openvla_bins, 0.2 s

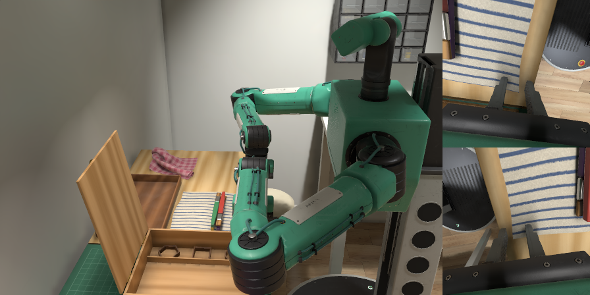R 113 153 1452, 2 89 45, -99 -3 10, 30. L 89 248 1257, 2 90 44, 99 3 -10, 30. Base. Camera 1575, -2 -90 -44

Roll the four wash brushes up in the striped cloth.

128 127 128 128 128 128 70 128 130 129 128 128 128 69 128 128 128
